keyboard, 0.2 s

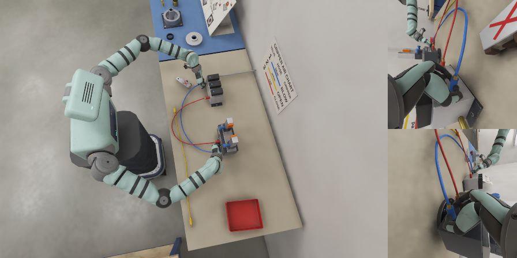R 155 1179 261, 51 85 15, -26 -1 96, 4, tips 16 26 90, 16 49 91, 6 38 54. L 73 1181 704, 54 84 1, -6 2 100, 5, tips 17 -26 90, 16 -48 91, 5 -37 53. Base. Camera 1227, 0 95 32, 100 0 0

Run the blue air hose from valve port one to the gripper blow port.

R> d2 w1 q1 x4 middle 0 0 -1 L> d2 e1 x5
